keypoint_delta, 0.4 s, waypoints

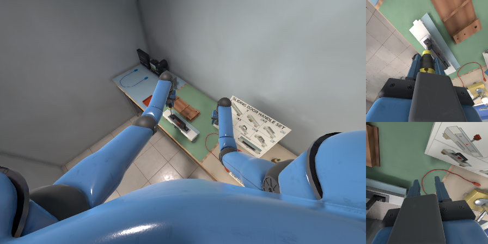R 248 791 470, 0 100 0, 97 0 -23, 40. L -95 689 564, 0 100 -1, 100 0 -6, 33. Base. Camera 1684, 0 86 52, 100 0 0

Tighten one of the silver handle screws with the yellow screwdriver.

R500500501499501500499501500 L499504499487501489513501516 B500500500
